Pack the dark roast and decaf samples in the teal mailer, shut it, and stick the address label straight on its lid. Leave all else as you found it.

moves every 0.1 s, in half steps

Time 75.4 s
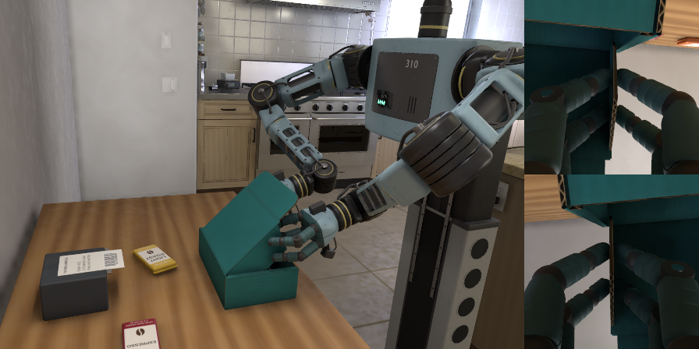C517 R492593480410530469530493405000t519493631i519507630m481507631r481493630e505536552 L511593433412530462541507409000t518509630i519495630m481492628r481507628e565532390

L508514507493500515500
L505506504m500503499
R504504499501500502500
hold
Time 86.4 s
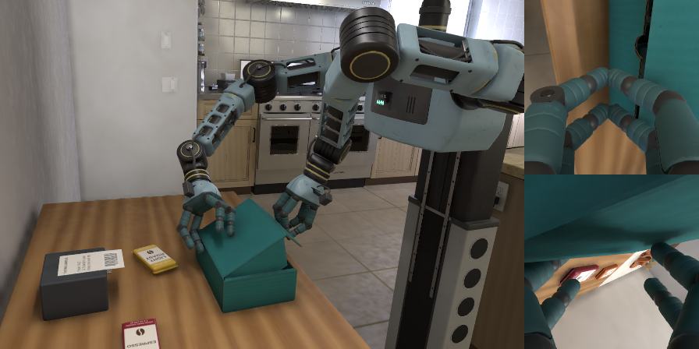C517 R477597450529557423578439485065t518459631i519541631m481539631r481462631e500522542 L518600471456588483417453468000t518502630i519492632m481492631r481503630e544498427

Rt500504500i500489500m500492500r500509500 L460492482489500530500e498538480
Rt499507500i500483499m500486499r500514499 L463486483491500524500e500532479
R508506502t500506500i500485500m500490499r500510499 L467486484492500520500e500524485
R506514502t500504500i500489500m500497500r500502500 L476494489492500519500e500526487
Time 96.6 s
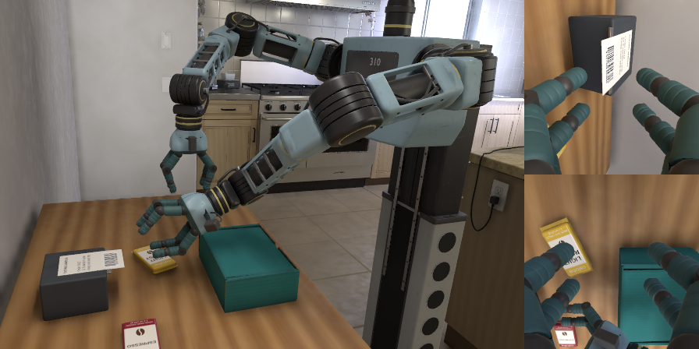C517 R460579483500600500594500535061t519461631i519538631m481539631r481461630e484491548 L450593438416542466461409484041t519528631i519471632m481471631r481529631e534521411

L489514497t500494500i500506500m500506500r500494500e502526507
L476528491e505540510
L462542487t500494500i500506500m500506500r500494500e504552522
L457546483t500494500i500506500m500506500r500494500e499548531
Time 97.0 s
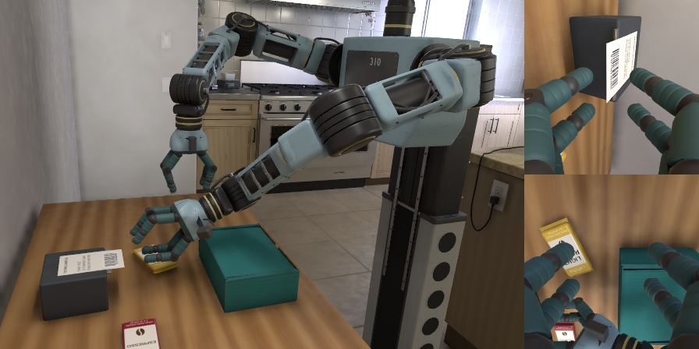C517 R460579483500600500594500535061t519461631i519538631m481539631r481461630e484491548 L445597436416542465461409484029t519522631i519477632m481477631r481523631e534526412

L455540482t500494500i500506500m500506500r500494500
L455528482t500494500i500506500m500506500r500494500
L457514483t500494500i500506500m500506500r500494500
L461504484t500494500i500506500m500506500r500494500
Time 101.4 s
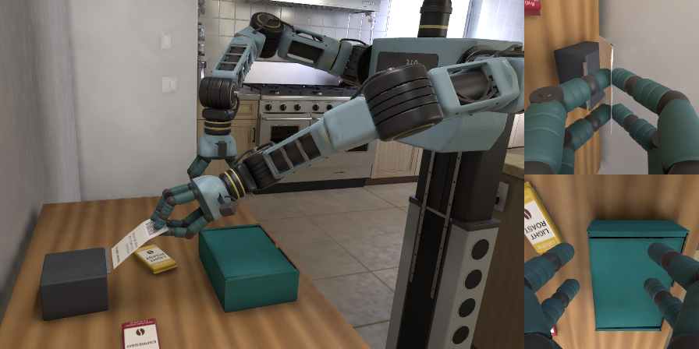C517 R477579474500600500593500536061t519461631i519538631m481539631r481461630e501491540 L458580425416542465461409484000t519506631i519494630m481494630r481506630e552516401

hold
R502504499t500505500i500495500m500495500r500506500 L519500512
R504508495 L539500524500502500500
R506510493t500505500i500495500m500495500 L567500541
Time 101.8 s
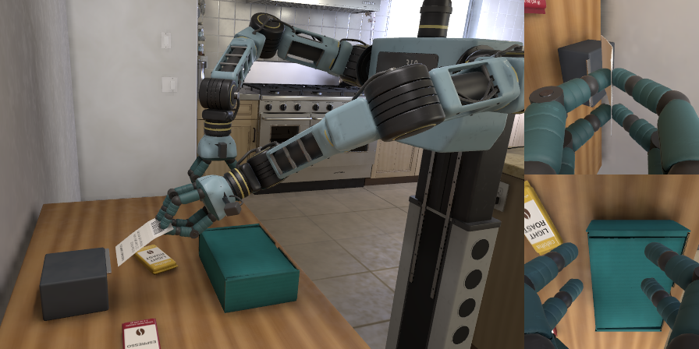C517 R477580474500600500593500536053t519465631i519535631m481535631r481465630e501492539 L461580427416542465461409484000t519506631i519494630m481494630r481506630e553516400

R507510492t500505500i500495500m500495500r500505500 L588502554500504500500
R507512492t500505500i500495500m500495500r500505500 L607502568500504500500
R505512491t500505500i500495500m500495500 L622504579500506500500e503508497
R505512491t500505500i500495500m500495500r500505500 L630504583500506500500e498512506
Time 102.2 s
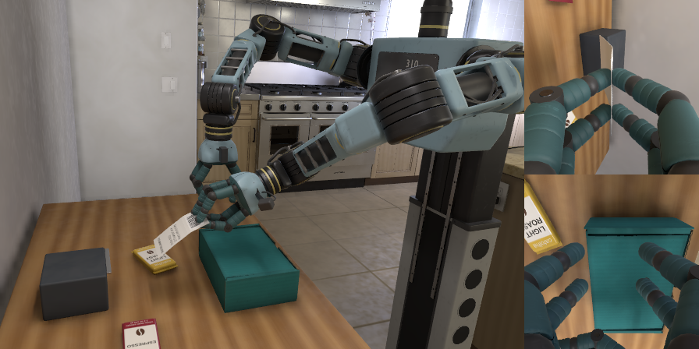C517 R478582472500600500593500536043t519470631i519530631m481530631r481470631e501493538 L477580438415542468460409485000t519506631i519494630m481494630r481506630e554517398

R505512491t500505500i500495500m500495500 L631506584e493518517
R507512492t500504500i500495500m500495500r500504500 L621504578500504500500e489518522
R507512492t500504500i500495500m500495500r500504500 L608504570500504500500
R507512492t500504500i500495500m500495500r500504500 L586502555
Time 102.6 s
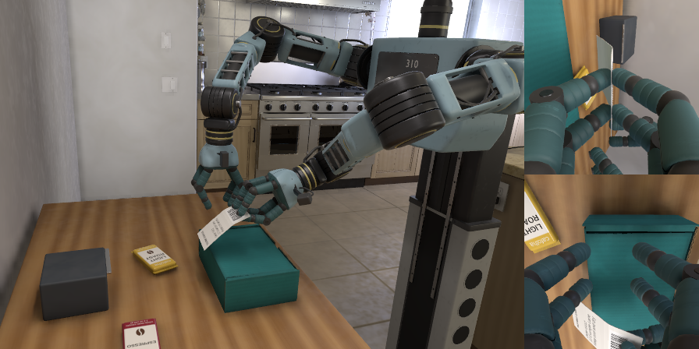C517 R479584471500600500593500536033t519476631i519525631m481525631r481474631e501494536 L495581450415542470460409486000t519506631i519494630m481494630r481506630e553519401

R505512491t500504500i500496500m500495500r500504500 L565502541500502500500
Rt500504500i500496500m500495500r500504500 L541502525
Rt500504500i500496500m500495500r500504500
Rt500504500i500496500m500495500r500504500
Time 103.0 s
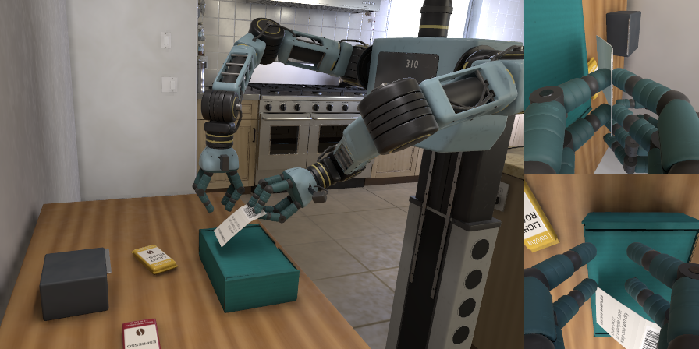C517 R479585470500600500593500536023t519480631i519520631m481520631r481479631e501495535 L502581454414542471460409486000t519506631i519494630m481494630r481506630e552522403

R504500501t500504500i500496500m500495500r500504500
Rt500504500i500496500m500495500r500504500
Rt500504500i500496500m500495500r500504500
Rt500504500i500496500m500495500r500498500
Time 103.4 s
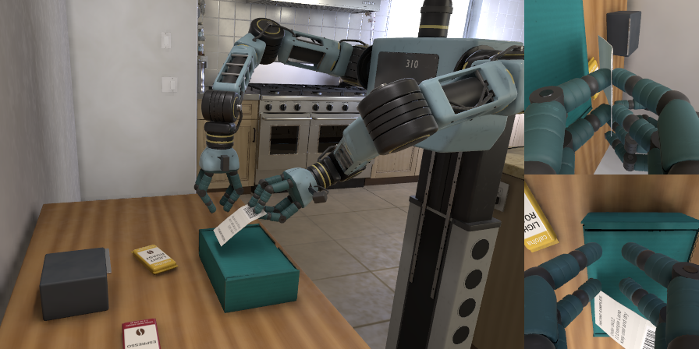C517 R479585470500600500593500536014t519485631i519516631m481514631r481483630e501495535 L502581454414542471460409486000t519506631i519494630m481494630r481506630e552522403

Rt500504500i500496500m500495500
Rt500504500i500496500m500495500
Rt500504500i500496500m500495500
Rt500504500i500501500m500495500
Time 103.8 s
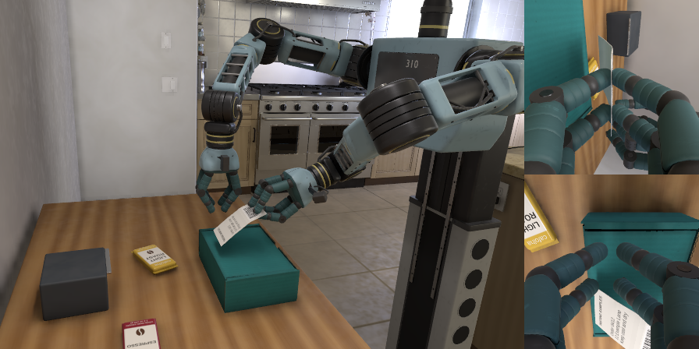C517 R479585470500600500593500536006t519489631i519512631m481509631r481480631e501495535 L502581454414543471460409486000t519506631i519494630m481494630r481506630e552522403

Rt500504500m500495500
Rt500504500r500499500
Rt500504500i500502500
Rt500502499i500494498m500496498r500505499 L502500501
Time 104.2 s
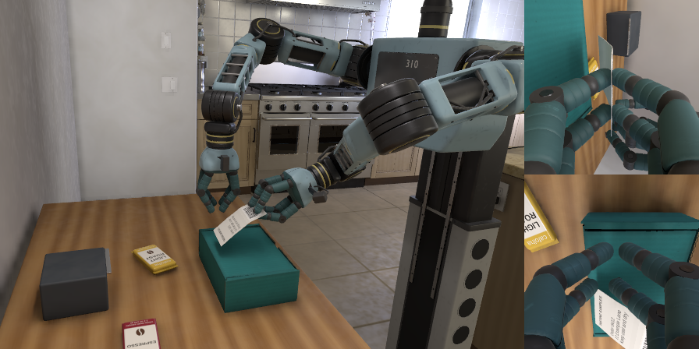C517 R479585470500600500593500536003t519495631i519514631m481505631r481479631e501495535 L502581454414542471460409486000t519506631i519494630m481494630r481506630e552522403

Rt500502500i500496500m500499500r500504500 L504516501
R502500499 L506536502t500491495i500508496m500508496r500489494
R509502484i500497501r500503501 L510552503
R515506463i500496501r500503501 L513558506
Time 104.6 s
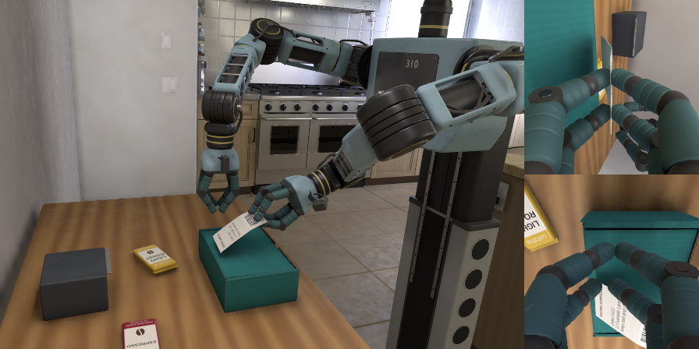C517 R479586469500600500593500536000t519495631i519510631m481504631r481483631e501495534 L502587454414542470460409486000t519505630i519493630m481494630r481506630e552524404

R525508439i500495500r500504500 L517556507
R533512418i500495500r500505500 L519550506
R538516407r500505500 L519544506500502500500
R539522405i500496499r500505500 L517538505
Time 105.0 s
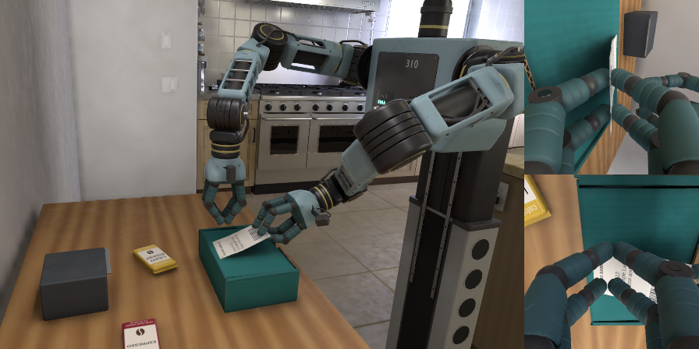C517 R484588457500600501593500536000t519494631i519508632m481504631r481488631e503499524 L505595455414542471460409486000t519505630i519493630m481494630r481506630e552530407

R531536426r500505500 L511526503
R521550452r500505500 L508514502
R511556478r500505500
R506554493i500496498m500498499r500502499
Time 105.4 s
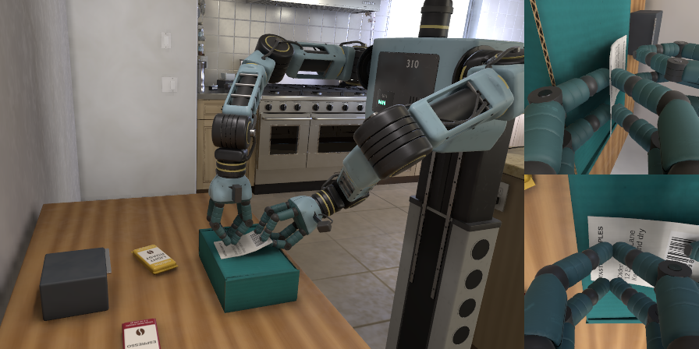C517 R487595449500600501593500536000t519494631i519508632m481505631r481491632e506506515 L506597456414542471460409486000t519505630i519493630m481494630r481506630e553532408

R502548501t500505498i500492496m500494497r500505497
R504540501i500492497r500505497
R502528501
Ri500491496m500493497r500506497
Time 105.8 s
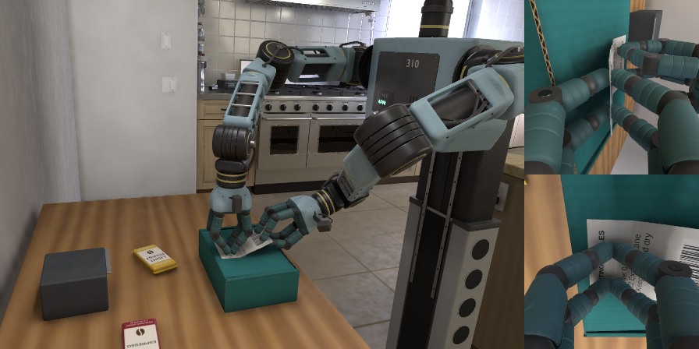C517 R487600448499600500593500536000t519495631i519507631m481504631r481492631e507509513 L506597456414542471460409486000t519505630i519493630m481494630r481506630e553532408

Rt500508496i500486494m500488494r500511495
Rt500509496i500484493m500487494r500513495 Lt500493497i500510496m500509496
hold
Rm500487494
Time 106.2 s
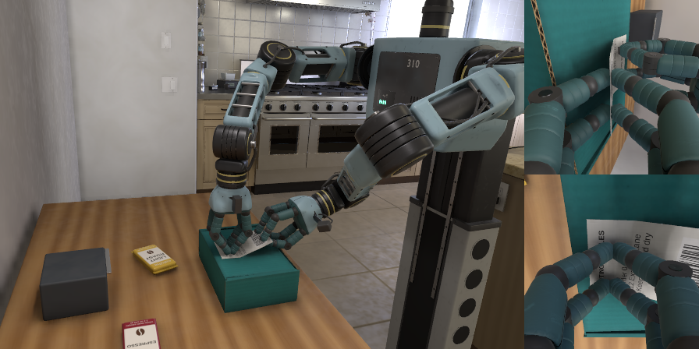C517 R487600448499600500593500536000t519496631i519507631m481504631r481492631e507510513 L506597456414542471460409486000t519505630i519493630m481494630r481506630e553532408

Rr500512494 Lt500496498i500505498m500505498r500494497
L500498500t500499500i500501500m500501500r500499500
Ri500485493 Lt500502500i500498500m500498500r500502500
Lt500504500i500496500m500496500r500504500
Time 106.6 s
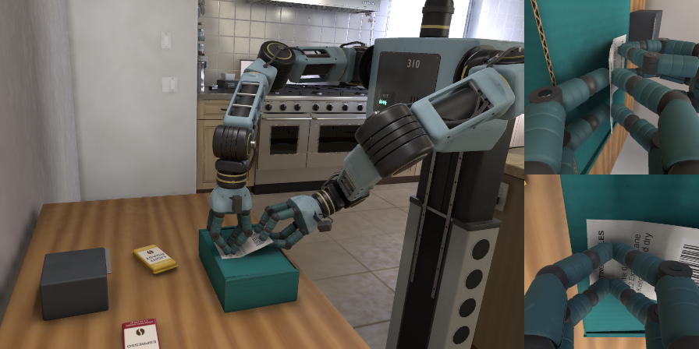C517 R487600448499600500593500536000t519496631i519507631m481503631r481492630e507510513 L506597456414542471460409486000t519506631i519493630m481492631r481507631e553532408

L500498500t500507500i500493500m500493500r500507500
Lt500507500i500491500m500493500r500507500
Li500492500m500495500
Li500493500
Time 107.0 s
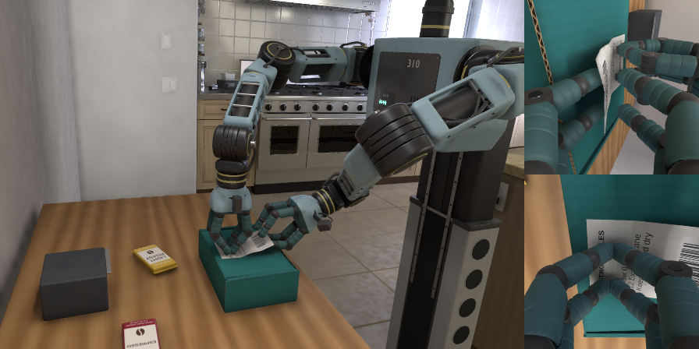C517 R487600448499600500593500536000t519496631i519506631m481503631r481492630e507510513 L506597456414542471460409486012t519514630i519486630m481486630r481514630e553532408

Lt500501501i500493501m500499501r500501501
hold
L506500502
L517500505i500494501
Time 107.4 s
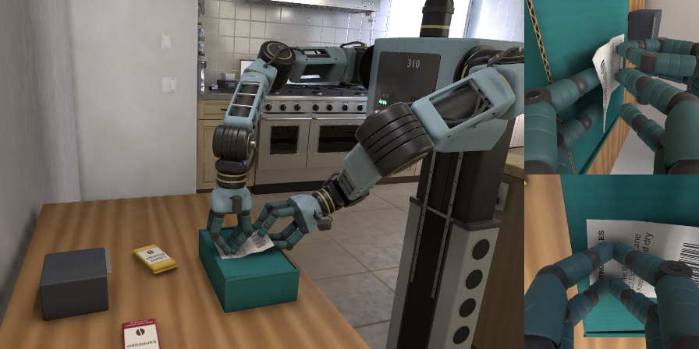C517 R487600448499600500593500536000t519496631i519506631m481503631r481492630e507510513 L506597456414542471460409487015t519515631i519484631m481485631r481515631e553532408

L529498509
L540498514i500495501
L550498515i500497500
R501516502 L559496512500500500500
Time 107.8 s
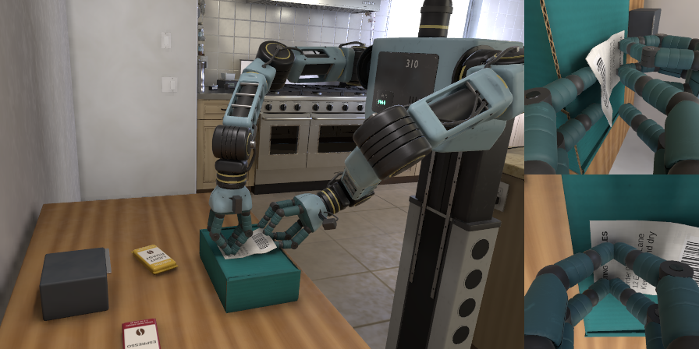C517 R487600448500600500593500536000t519496630i519507631m481503631r481492630e507510513 L509596457414542472460409487018t519515631i519480633m481485631r481515631e553533408

L564494494499506502500i500500499
L554490460498516506500i500503499e528494444
L550488423499528510500i500505500e555480395
L557484394498538512500i500505500e591468358
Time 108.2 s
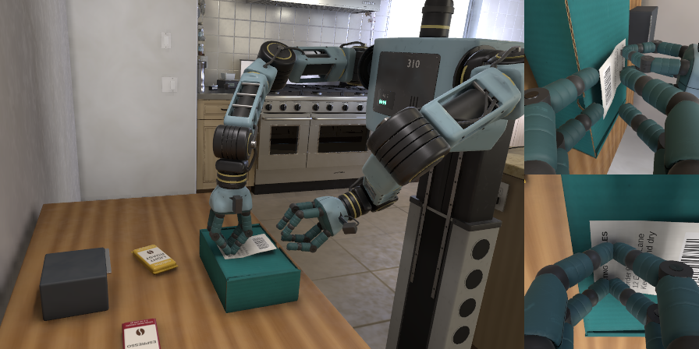C517 R487600448499600500593500536000t519496631i519507631m481503631r481492630e507510513 L520595451410539480462408491016t519515631i519482632m481485631r481515631e556533402

R503508503500506500500 L560480376498542514500i500503500e633456336
R507488506498514499500 L561474368500546515500e702448323
R514474508498538499500 L551468365498548512500e764436337
R529468515498576499500 L541458364499548510500e802426380
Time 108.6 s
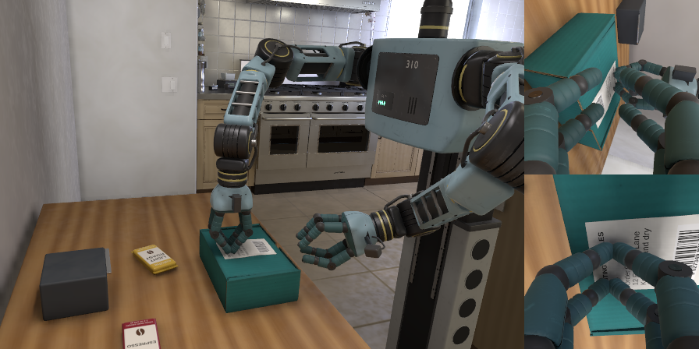C517 R488599448500600500596500529000t519496631i519507631m481503631r481492630e506508514 L526592434406534499466406498014t519515631i519484632m481485631r481515631e582525375

R544472520500594500500 L533450370498548508500e799424438
R555490525501586498500 L525450376498546506500e764442492
R547510523501560498500 L519460389498540501500
R529530515 L514474404494532498500
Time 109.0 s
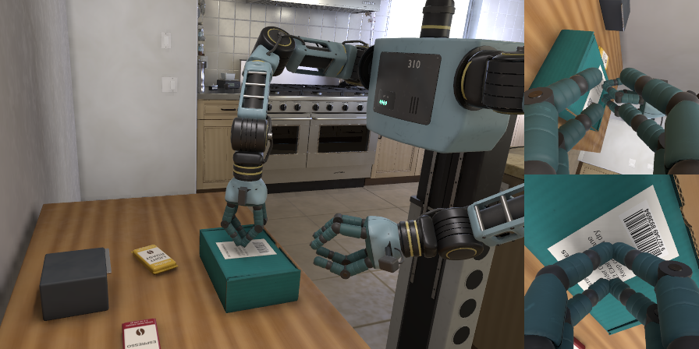C517 R496597452500600500598500482000t519495631i519506631m481503631r481492630e506502516 L531582413408528526472404506014t519515631i519484632m481485631r481515631e625515368

R512538508e499530498 L510486426493520496500
R505532504 L506494454
R503510503t500504499i500493498m500495498r500505499
R507486506t500504498i500492497r500506498
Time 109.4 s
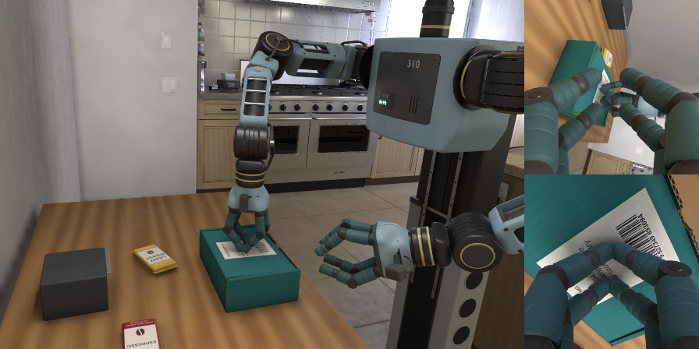C517 R497600452500600500598500479000t519495631i519507632m481503631r481492631e505504516 L532581406410531531471405510014t519515631i519484632m481485631r481515631e636513371

R522476511t500508497i500487495m500490495r500511496 L500500500
R546476520500500500500t500509495i500484492m500487493r500513494
R561492525r500513494
R550516521
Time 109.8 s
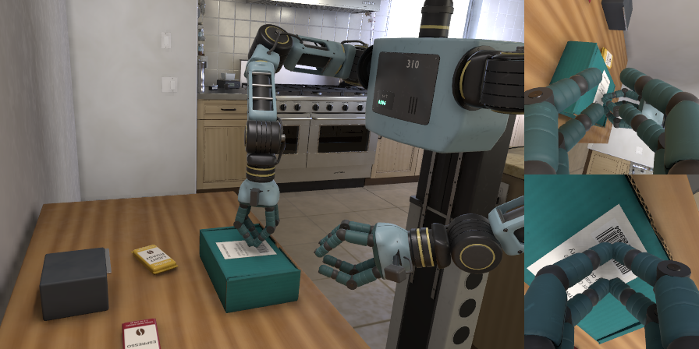C517 R503598454500600500598500479000t519495631i519506632m481503631r481492631e505500518 L532581405410531531471405510014t519515631i519484632m481485631r481515631e636513371

R528530513i500485493
R509530505t500509496
R498510501
R492486500t500507497i500489494m500491495r500509496
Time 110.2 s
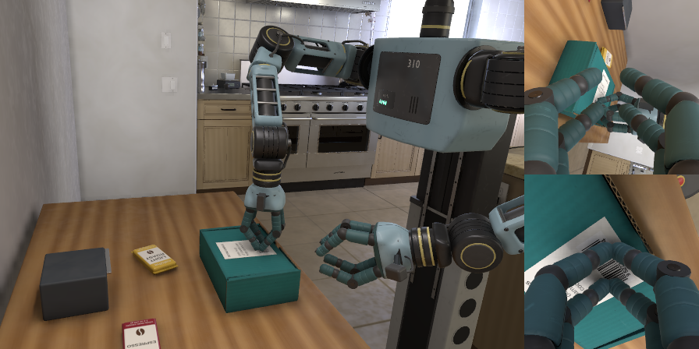C517 R505600455500600500598500479000t519495631i519506631m481503631r481492630e505501518 L532581406410531531471405510014t519515631i519484632m481485631r481515631e635513371

R475472492t500503499i500494498m500497498r500503499
R449466482i500495498
R426472476t500502498i500495497
R413490470r500503498
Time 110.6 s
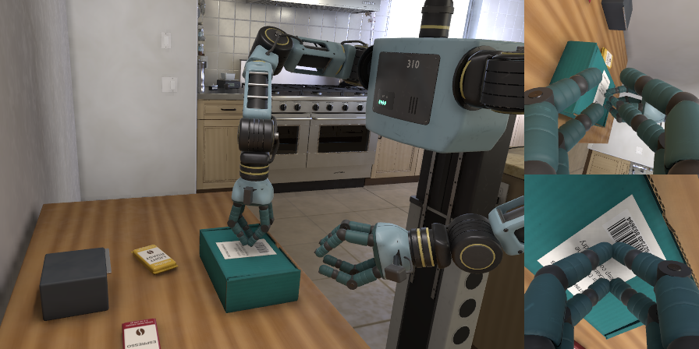C517 R497596452500600500598500479000t519494631i519507631m481504631r481492631e505501518 L532581405410531531471405510014t519515631i519484632m481485631r481515631e636513371

R421508472m500496498
R447528482t500503499
R475536492
R492530500i500496498
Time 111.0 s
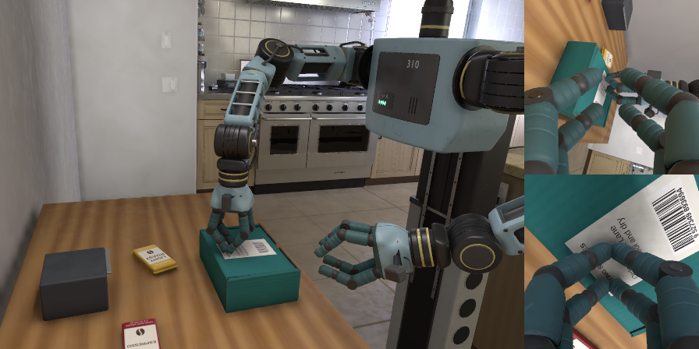C517 R488600449501600500598500479000t519494631i519506631m481504630r481492630e506508514 L531581405410531531471405510014t519515631i519484632m481485631r481515631e636513371

R499520502t500503499
Rt500504499i500494498m500495498r500505499
Rt500507497i500488495m500490495r500510496
Rt500509496i500486494m500488494r500512495
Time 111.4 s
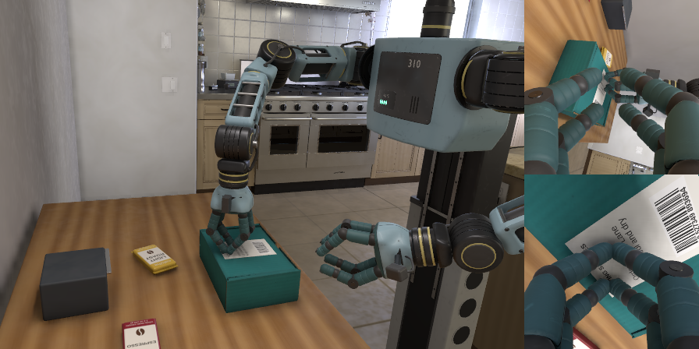C517 R488600449500600500598500479000t519495630i519506631m481504630r481492630e507509514 L532581406410531531471405510014t519515631i519484632m481485631r481515631e635513371

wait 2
Ri500486494
Rm500488495
Rt500509497i500485494r500512496 L498500501
L495500503
Rm500488494r500513495
hold
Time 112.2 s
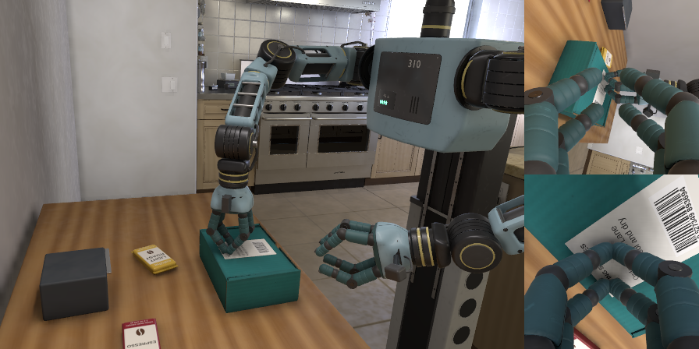C517 R488600449500600500598500479000t519495631i519506631m481503630r481492630e507509514 L532581406410531531471405510014t519515631i519484632m481485631r481515631e635513371

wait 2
R501494502t500506497i500488494m500491495r500509496 Lt500510500i500491500m500490500r500510500
R501472504t500490501i500506500m500508501r500493501 Lt500522500i500479500m500479500r500522500
R503442518500494500500t500473502i500527501m500530502r500473502 Lt500527500i500474500m500473500r500527500
R508416536500488500500t500463500i500536500m500538501r500465501 Lt500520499i500479499
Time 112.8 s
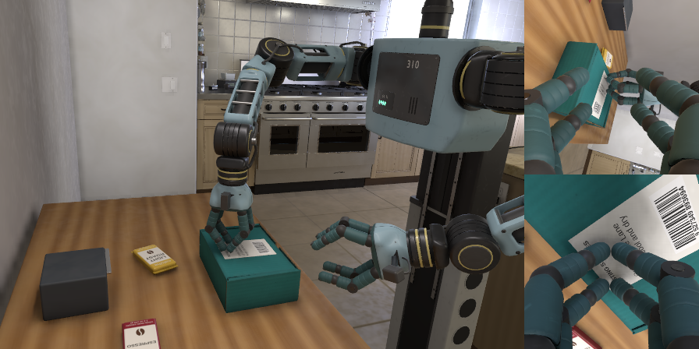C517 R488597449500600500598500479008t519486632i519511631m481510631r481486631e506507515 L531582405410531531471405510048t519533632i519469632m481469632r481531632e635514371

R516416565500476500500m500533500 Li500488499
R518428591500466500500 Lm500495499
R519444610500458500500i500508499r500493499 Lt500501500
R519452618501456498500m500503499
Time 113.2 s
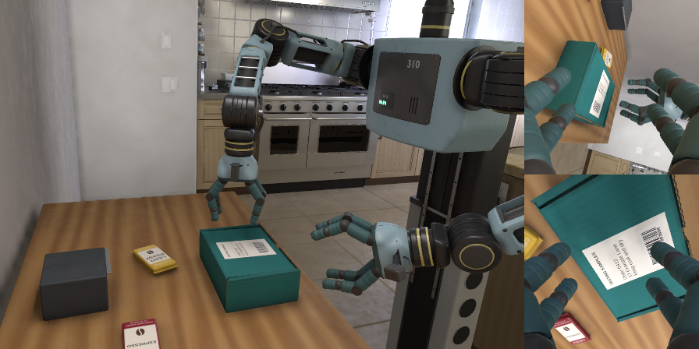C517 R490585460499600499600501494068t519457631i519541631m481542632r481458631e502495528 L531581406410531531471405510069t519543631i519457631m481457631r481542631e635513371

R520454621501454498500e496450611 L499500502
R522456621502454499500
R522458615502456499500
R520462606502460499500
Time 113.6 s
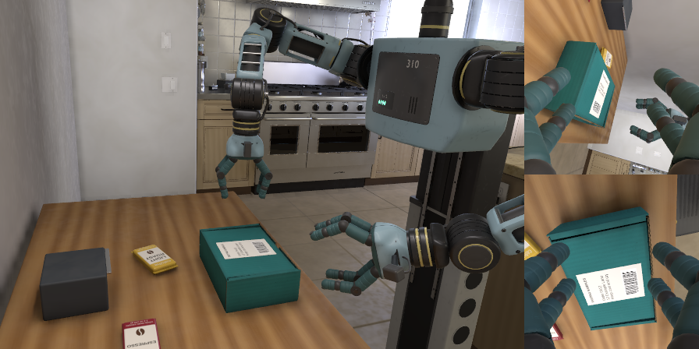C517 R493578479499600499598501519069t519457631i519543631m481543631r481457631e502487547 L531581406410531531471405510070t519543631i519457631m481457631r481542631e635513371

R518470587501468498500e513492589
R513476567501474498500e510508576
R510486543e506514550
hold
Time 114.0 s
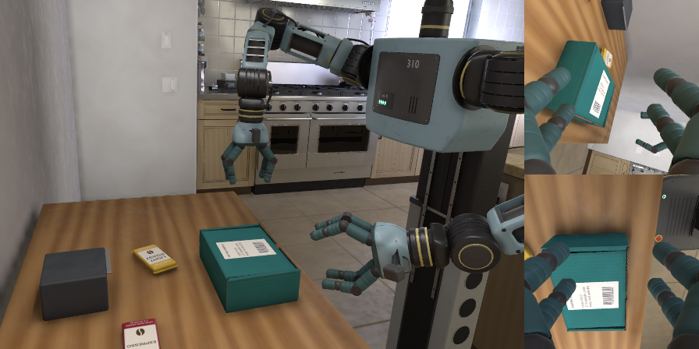C517 R495574490500600499594501533069t519457631i519543631m481543631r481457631e504487560 L531581406410531531471405510070t519543631i519457631m481457631r481542631e635514371

R503498511502496501500
hold
hold
hold
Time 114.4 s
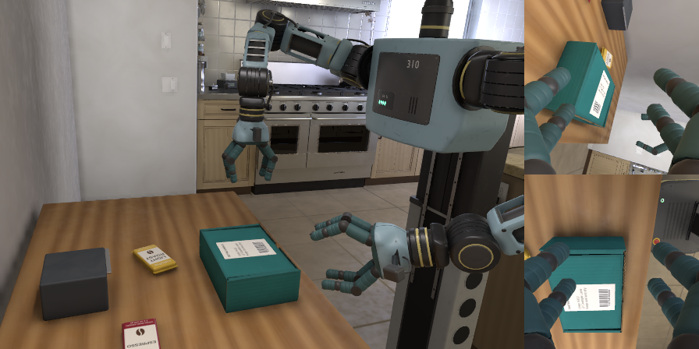C517 R495574492500600500593500536069t519457631i519543631m481543631r481457631e504487561 L531581406410531531471405510070t519543631i519457631m481457631r481542631e635514371

hold
hold
R499500504 L503498503
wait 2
L503498503
